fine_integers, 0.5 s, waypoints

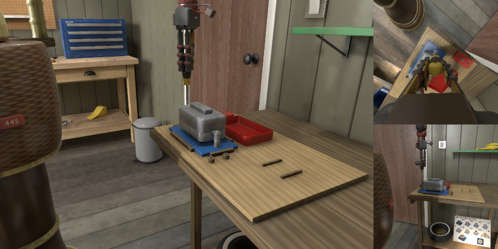R 325 527 250, -1 -1 -100, -28 96 -1, 31. Base. Camera 956 -169 377, -63 69 -34, 74 67 0
32547,52700,25031,4451,-31027,106,3069,0,0,0

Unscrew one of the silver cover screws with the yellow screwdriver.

32682,52552,25231,-11718,-29098,110,2145,43,-34,5
